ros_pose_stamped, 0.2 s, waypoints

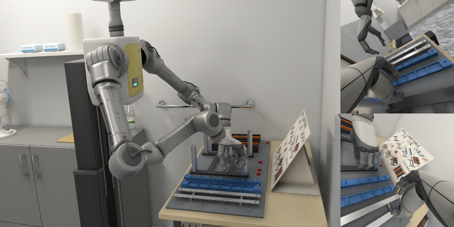R 528 -130 153, 0 0 -100, 83 56 0, 40, tips 14 22 134, 25 79 135, 6 79 136, -11 79 131. L 485 69 103, 0 1 -100, -15 99 1, 37, tips 14 -24 134, 25 -77 136, 7 -78 135, -11 -78 132. Base. Camera 577 -1435 687, -21 95 -23, 98 20 -6
right_pose: {position: {x: 0.5284, y: -0.1302, z: 0.1530}, orientation: {x: -0.470, y: -0.883, z: -0.001, w: 0.001}}
right_gripper: {position: 0.0402}
right_thumb: {thumb_x: 0.0140, thumb_y: 0.0225, thumb_z: 0.1339}
right_index: {index_x: 0.0253, index_y: 0.0790, index_z: 0.1352}
right_middle: {middle_x: 0.0060, middle_y: 0.0789, middle_z: 0.1355}
right_ring: {ring_x: -0.0114, ring_y: 0.0792, ring_z: 0.1314}
left_pose: {position: {x: 0.4846, y: 0.0692, z: 0.1032}, orientation: {x: -0.077, y: 0.997, z: 0.005, w: 0.003}}
left_gripper: {position: 0.0366}
left_thumb: {thumb_x: 0.0143, thumb_y: -0.0245, thumb_z: 0.1339}
left_index: {index_x: 0.0248, index_y: -0.0771, index_z: 0.1356}
left_middle: {middle_x: 0.0066, middle_y: -0.0775, middle_z: 0.1355}
left_ring: {ring_x: -0.0115, ring_y: -0.0780, ring_z: 0.1316}
base: {forward: 0.0000, left: 0.0000, turn_left: 0.000}

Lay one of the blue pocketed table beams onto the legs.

right_pose: {position: {x: 0.5301, y: -0.1364, z: 0.1527}, orientation: {x: -0.471, y: -0.882, z: 0.000, w: 0.000}}
right_gripper: {position: 0.0406}
right_thumb: {thumb_x: 0.0142, thumb_y: 0.0217, thumb_z: 0.1339}
right_index: {index_x: 0.0256, index_y: 0.0796, index_z: 0.1357}
right_middle: {middle_x: 0.0059, middle_y: 0.0795, middle_z: 0.1354}
left_pose: {position: {x: 0.4808, y: 0.0287, z: 0.0740}, orientation: {x: 0.020, y: 1.000, z: 0.000, w: 0.002}}
left_gripper: {position: 0.0369}
left_thumb: {thumb_x: 0.0144, thumb_y: -0.0238, thumb_z: 0.1338}
left_index: {index_x: 0.0248, index_y: -0.0773, index_z: 0.1357}
left_middle: {middle_x: 0.0067, middle_y: -0.0768, middle_z: 0.1350}
left_ring: {ring_x: -0.0115, ring_y: -0.0774, ring_z: 0.1316}
base: {forward: 0.0000, left: -0.0001, turn_left: 0.000}
